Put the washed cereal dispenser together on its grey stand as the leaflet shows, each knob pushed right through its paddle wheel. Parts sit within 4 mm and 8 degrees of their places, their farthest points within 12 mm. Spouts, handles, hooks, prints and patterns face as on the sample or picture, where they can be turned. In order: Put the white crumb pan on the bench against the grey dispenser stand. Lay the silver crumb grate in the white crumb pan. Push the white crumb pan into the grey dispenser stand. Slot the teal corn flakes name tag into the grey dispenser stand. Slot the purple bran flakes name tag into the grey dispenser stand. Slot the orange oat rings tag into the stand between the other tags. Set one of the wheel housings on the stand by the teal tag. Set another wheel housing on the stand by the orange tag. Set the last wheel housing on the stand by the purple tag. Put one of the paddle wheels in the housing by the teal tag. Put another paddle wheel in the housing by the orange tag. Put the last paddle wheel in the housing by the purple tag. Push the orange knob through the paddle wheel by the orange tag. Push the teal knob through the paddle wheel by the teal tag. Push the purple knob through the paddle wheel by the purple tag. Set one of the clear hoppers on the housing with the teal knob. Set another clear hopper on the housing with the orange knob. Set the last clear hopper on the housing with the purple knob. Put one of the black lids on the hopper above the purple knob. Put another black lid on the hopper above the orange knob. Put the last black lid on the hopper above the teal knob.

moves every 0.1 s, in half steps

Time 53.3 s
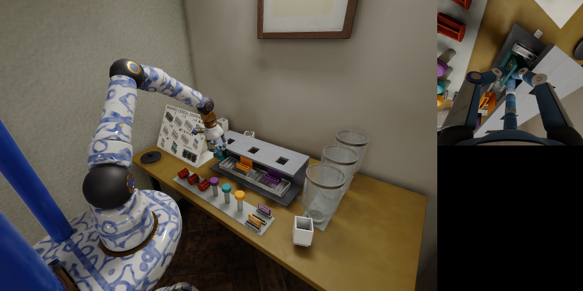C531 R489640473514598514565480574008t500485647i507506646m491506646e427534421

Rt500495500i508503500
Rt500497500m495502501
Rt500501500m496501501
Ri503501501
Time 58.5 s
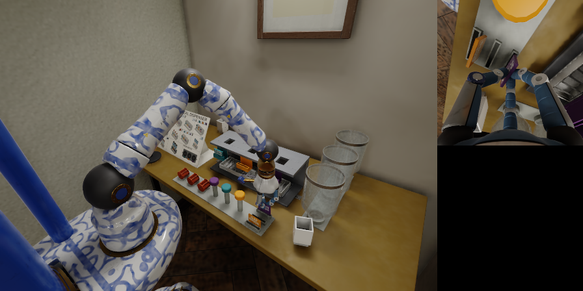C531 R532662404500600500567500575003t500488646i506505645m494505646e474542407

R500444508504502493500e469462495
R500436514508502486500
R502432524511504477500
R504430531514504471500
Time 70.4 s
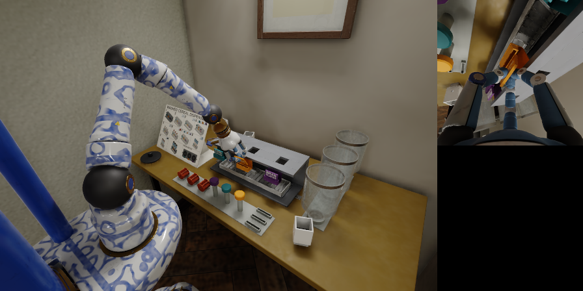C531 R512635446539591516563461567003t500488647i506504646m494504646e431524412

R500506497
R496504496
R496504496
R500502500493500507500
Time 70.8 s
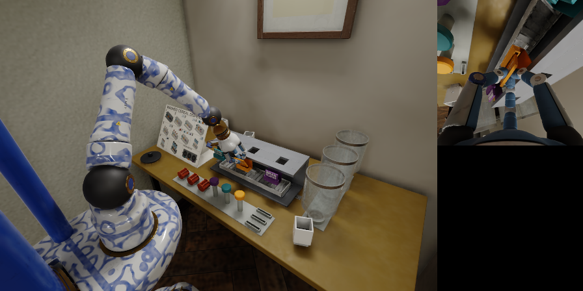C531 R512636445540590516563461567003t500488647i506504646m494504646e431524412

R504500504485500513500i494489494e485536533
R507500510483500515500t500513493i487492491m513492491
R506500508483500515500
R506500503
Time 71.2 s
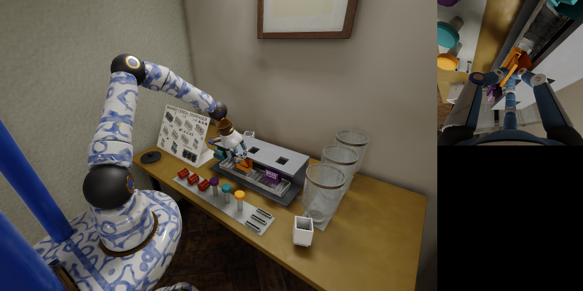C531 R512636446531595506565474571002t500488647i506505646m494504646e430532418

hold
R500500500500500500500
hold
hold
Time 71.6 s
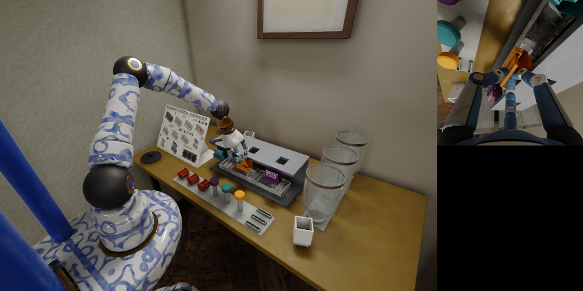C531 R513637446529596503566477571002t500488647i506505646m494505646e431533419

R500498508
R500498517
R505504513503498506500
R510510504507496510500
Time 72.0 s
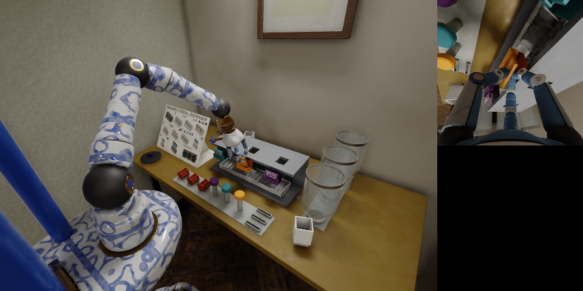C531 R514637449527596505566478572002t500488647i506505646m495505646e432533419

R514518497515494517500
R514520494519494518500
R511512494513496512500
hold
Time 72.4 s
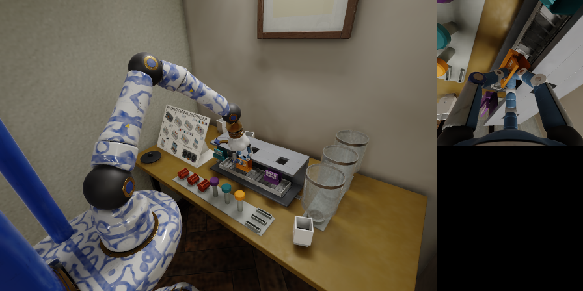C531 R516640448516598515566478572002t500488647i506505646m494505646e444531415

R501500501
hold
Rt500509496i491493494m509492494
Rt500503499i497498498m503497498
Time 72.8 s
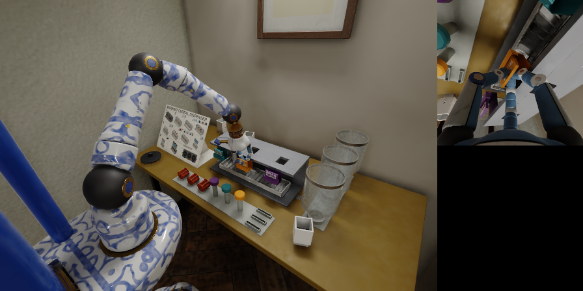C531 R516640448516598515566478572003t500488647i506505646m494505646e444531415

R500498500t500499500i501500500m499500500
Rt500499500i501500500m499501500
Rt500498500i501500500m499501500
Rt500498499i502501499m498501499
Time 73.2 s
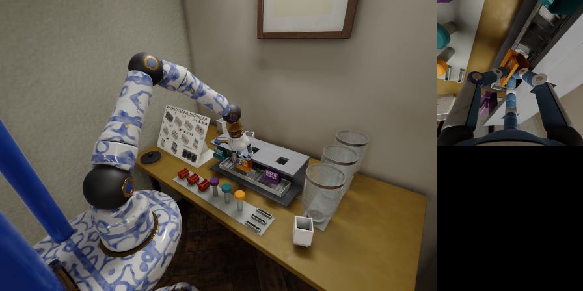C531 R516640448516597515566478572008t500485647i508507647m492507647e444530415

Rt500495499i507503499m493503499
Rt500494500i508503500m493502500
Rt500497500
Rt500501500m496501501
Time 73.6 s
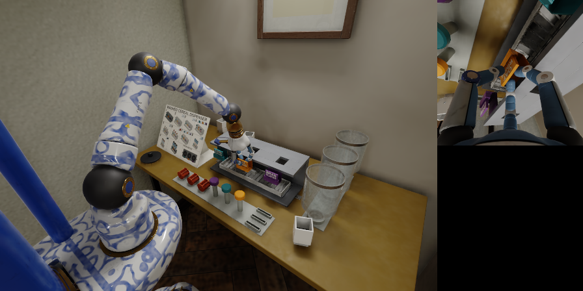C531 R516640448516597515566478572019t500480647i514508646m486509646e444530415

Rt500502500i503501501
R500498500t500501500m499500500
R500492500
R500486500
R497480500i500501500
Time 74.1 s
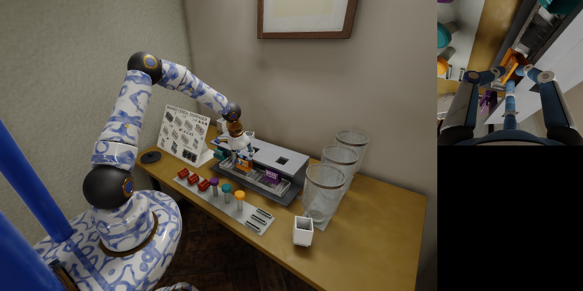C531 R516639448516597515566478572020t500482647i516509647m485509646e443530414

R494474503i499500500
R490462510
R485452524501500501500e473488496
R477448547504502501500
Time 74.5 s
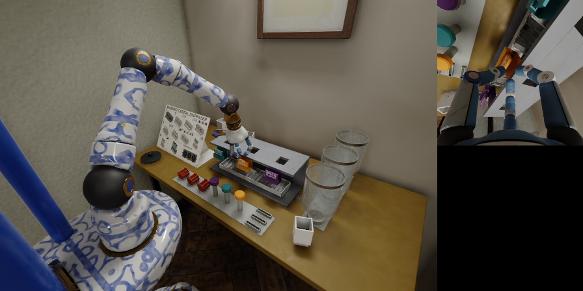C531 R513631450516597516566478572020t500482647i516509647m485509646e439527413

R472450567506504503500
R473456574506506503500
R477466570506504503500
R483478553504502501500
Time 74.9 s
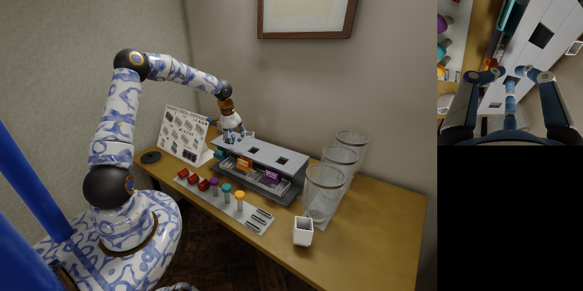C531 R508621466515597519569476569020t500482647i516509647m485509646e435528414

R489488531503502503500
R495494514
R499498504
hold
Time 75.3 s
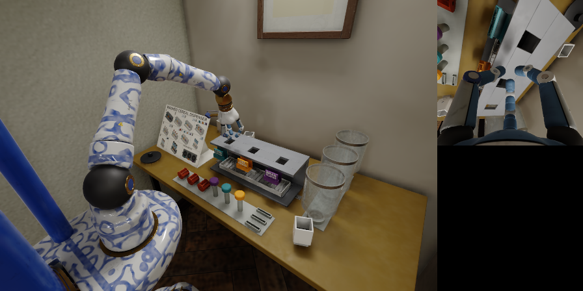C531 R506619470514597520570476568020t500482647i516509647m485509646e434529415

hold
hold
B503502500
B509506500
B515510500
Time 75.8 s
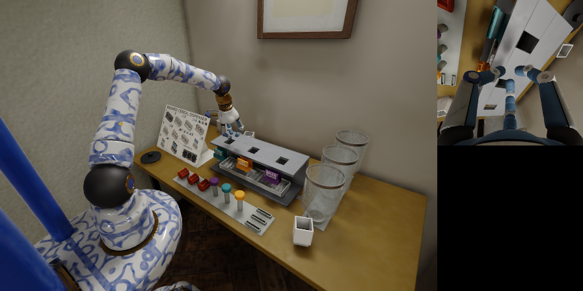C531 R506619472514597520570476568020t500482647i516509647m485509646e434528417

B520514500
B525518500
R500500500 B530521500
B534524500
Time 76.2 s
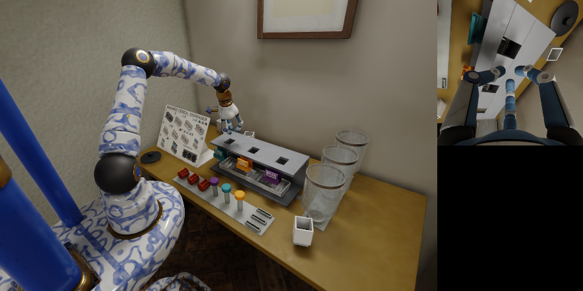C531 R507619485514597520570476568020t500482647i516509647m485509646e435528430

B538526500
B540528500
B541529501
B542530501
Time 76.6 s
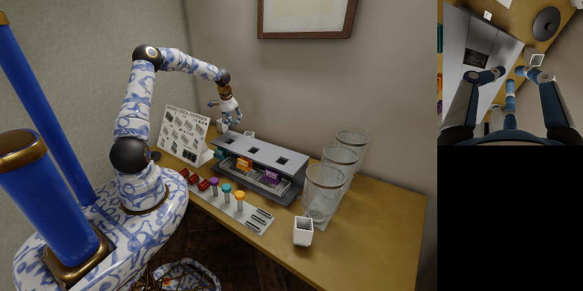C531 R508620506514597520570476568020t500482647i516509647m485509646e436528451

B542530500
B541529500
B539527500
B537525500
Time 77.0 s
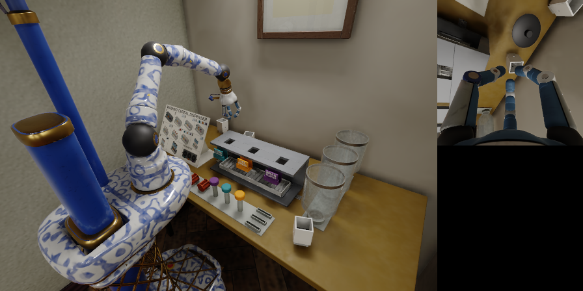C531 R508620528514597520569476568020t500482647i516509647m485509646e436529473

B533523500
B529520500
B524517500
B518513500
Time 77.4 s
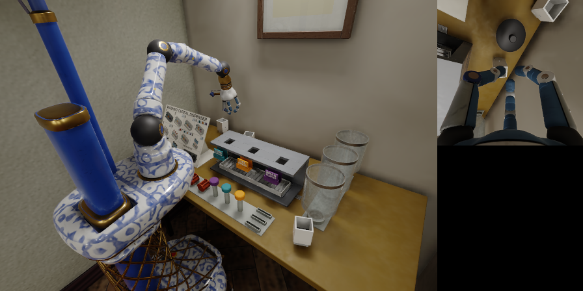C531 R509620542514597520570476568020t500482647i516509647m485509646e437529489

B512509500
B507505500
hold
hold
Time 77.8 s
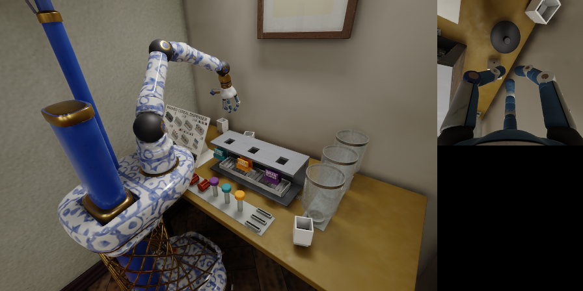C531 R509620548514597520570476568020t500482647i516509647m485509646e437529493

hold
R493510513t500494500i505503500m495503500
R486524531501502501500t500489500i510505500m490506500
R477542553504504501500t500484500i514508500m486508500
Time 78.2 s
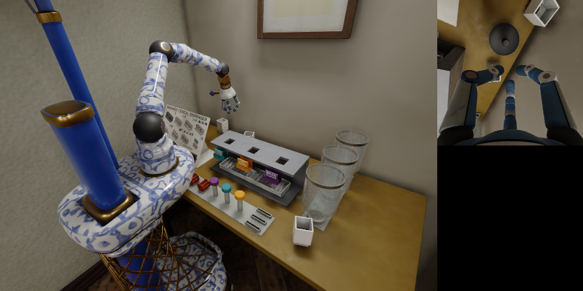C531 R508622551514597520570476567029t500477647i519511647m481511646e437531495

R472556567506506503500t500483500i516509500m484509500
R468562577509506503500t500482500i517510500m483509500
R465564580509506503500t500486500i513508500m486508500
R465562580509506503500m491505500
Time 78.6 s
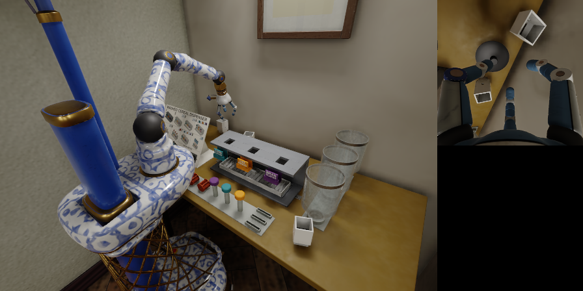C531 R502633565513596523573475563066t500458647i535520647m465520647e437542503

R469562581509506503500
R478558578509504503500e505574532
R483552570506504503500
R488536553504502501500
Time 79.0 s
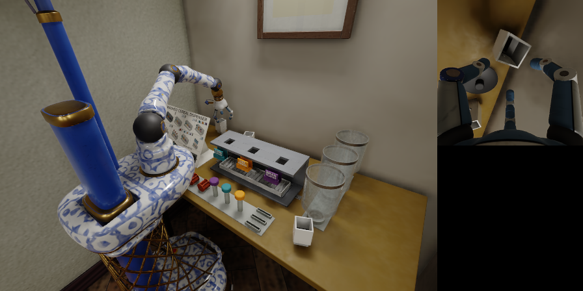C531 R496646582512596527576474559079t500453647i541524647m459524647e438558510

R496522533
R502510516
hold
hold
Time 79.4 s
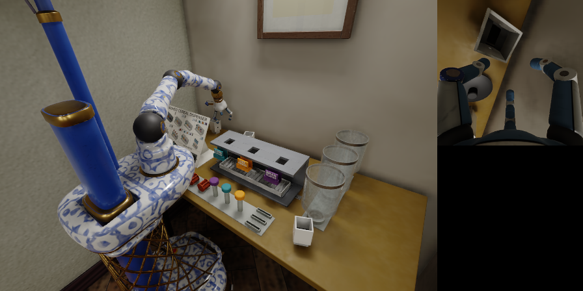C531 R495651588512595528576473559079t500453647i541524647m459524647e440563511

hold
hold
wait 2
R493492496499500501500
R483484492494500503500
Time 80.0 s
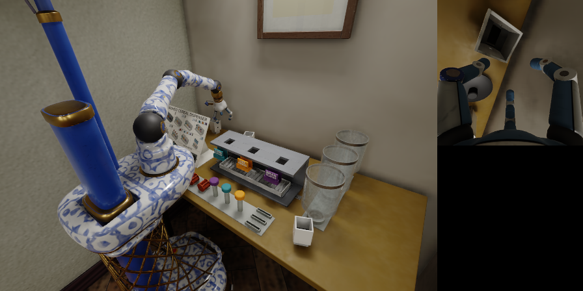C531 R494650588512595528576473559079t500453647i541524647m459524647e439562511

R470480494490500504500
R463484498489500506500
R459496508489500506500
R458506515487502505500
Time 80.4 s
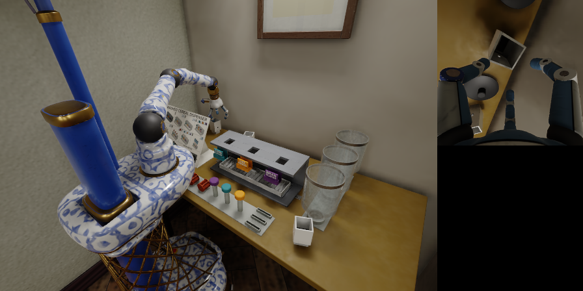C531 R488647587508597522577480560079t500453647i541524647m459524647e437562511

R464512518490502504500
R475514515492500503500
R487508507
hold
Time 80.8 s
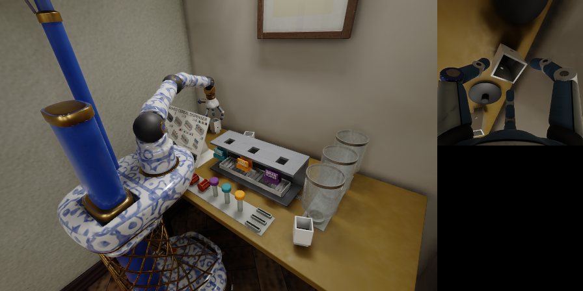C531 R481650591506599514578486561079t500453647i541524647m459524647e438569512

hold
hold
hold
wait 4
R500516503t500505500i496497500m504498500
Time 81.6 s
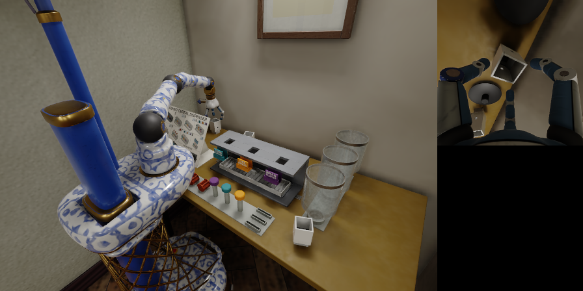C531 R481650591506599515578486561079t500453647i541524647m459524647e438569512

R500534503
R501538501t500505500i496497500m504498500
R500532500t500505500i495497500m504497500
R500518500501500501500t500505500i495498500m504497500
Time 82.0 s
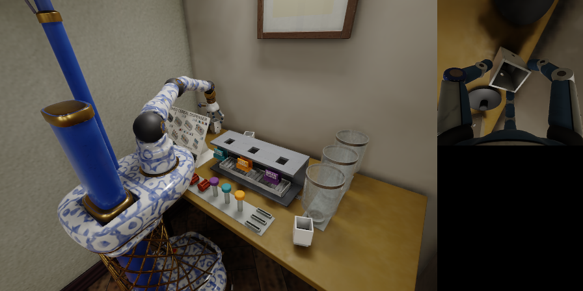C531 R481656591506599515578486561070t500458647i537521647m462522647e439573513

Rt500505500i495497500m504497500
Rt500505500i495497500m505498500
Rt500505500i499500500m500501500
Rt500501500i498499500m502500500
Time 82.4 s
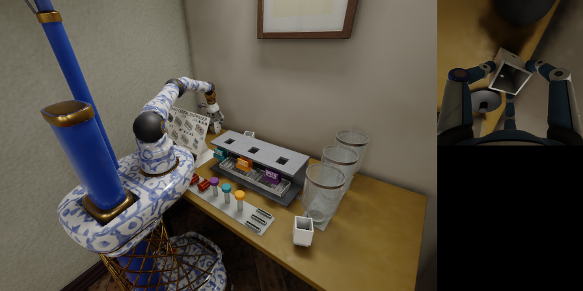C531 R481658591505599515578486561061t500463647i534519647m465520647e439574513

Rt500505498i491496497m508496498
Rt500510497i484491495m516491496
Rt500513496i480489493m519489494
R500496500
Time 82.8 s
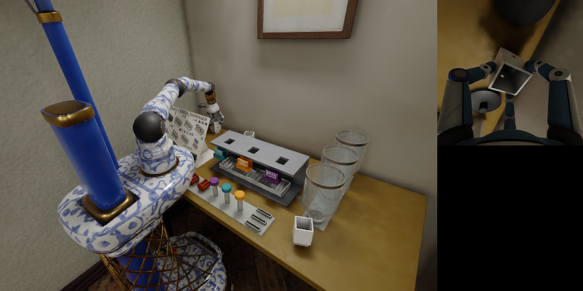C531 R481658591506599515578486561058t500465646i533518646m466519647e439574513

R500486497i482491494
R501472496500498500500m519491494
R504454482499494499500
R508442466499486499500e476438491
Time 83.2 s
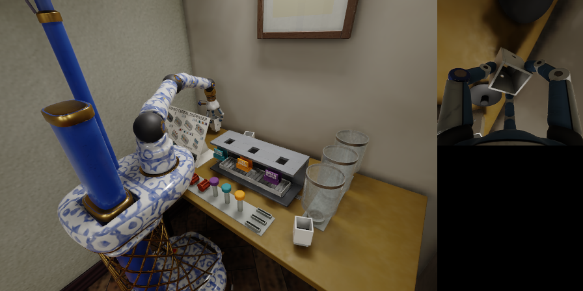C531 R482651588505599515576486564058t500465646i532518646m466518646e438568512

R512440447497476500500
R516444435496468499500
R518450429497464497500
R516454429496462499500
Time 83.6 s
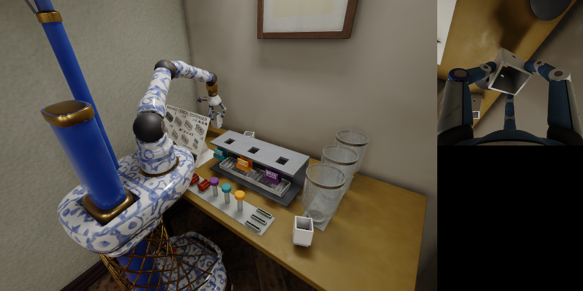C531 R485639575503599515558486580058t500465646i532518646m466518646e434551507

R516460435496462499500
R516464440496462499500
R514466442494462497500
R514466442494462497500
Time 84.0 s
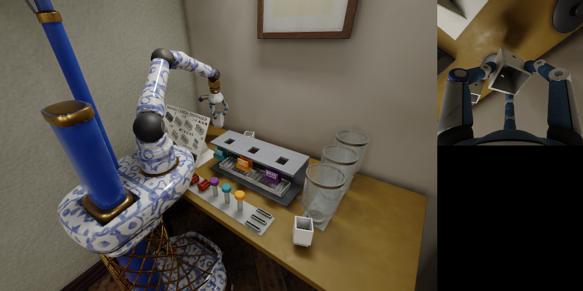C531 R488631561500599513533488594058t500465646i532518646m466518646e435538500

R516462437496462499500
R518458432496464499500i482492494m519492494e505452463
R520456427497464497500e503452459
R518458426497462497500e506454456
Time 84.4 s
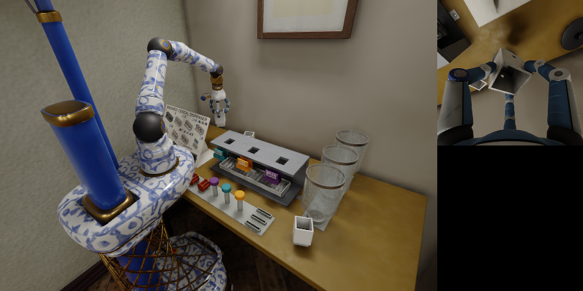C531 R492623546499599511505489599058t500465646i532518646m466518646e437527492

R518456423496462499500
R518456423496464499500
R521458423494464497500
R521460423494462497500
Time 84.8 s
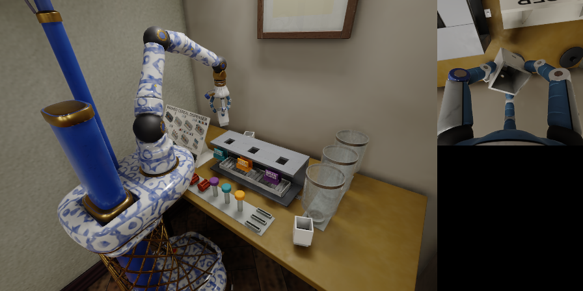C531 R495614529498600508477492597058t500465646i532518646m466518646e438517480

R521468420496462499500
R521474418496464499500i481493494
R517482416496464499500
R512490415496462499500
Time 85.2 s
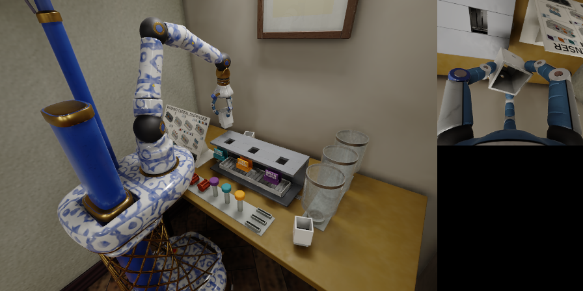C531 R499609511497600505451494587058t500465646i532518646m466518646e441510469

R511500413497462497500
R508506416497464497500
R504512424496468499500
R504518435496472499500
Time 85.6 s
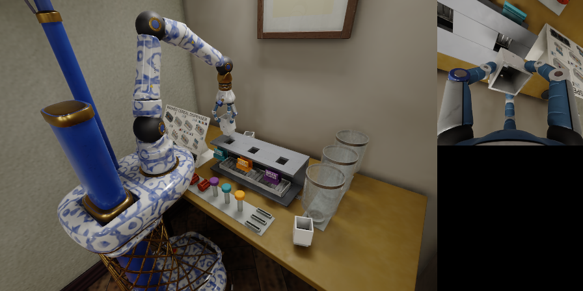C531 R500611493497600503430496571058t500465646i532518646m466518646e442505458

R505518452497484497500
R502514469m520493494
R500508483
hold
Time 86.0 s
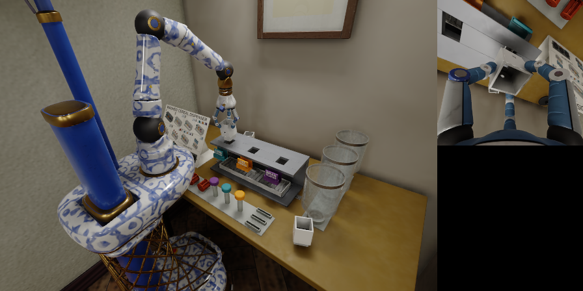C531 R501614487498600502427497568058t500466646i532518646m466519646e442504455

hold
hold
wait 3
R500498500500498500500
Re496502507
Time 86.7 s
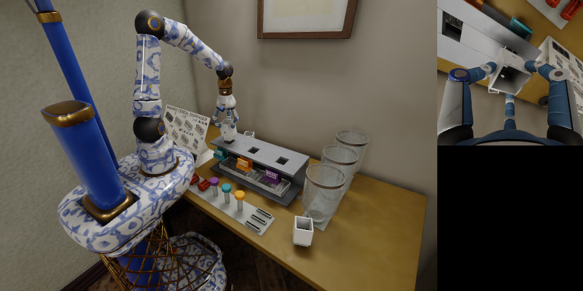C531 R501613487498600502426498568058t500466646i532518646m466519646e442504456

R500500500500500500500
hold
hold
R500508500
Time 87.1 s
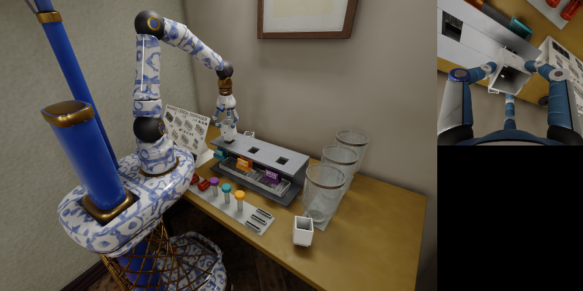C531 R501614487498600501426498568058t500466646i532518646m466519646e442505457

R499516501
R500518503i481494495
R499514501
R492508500
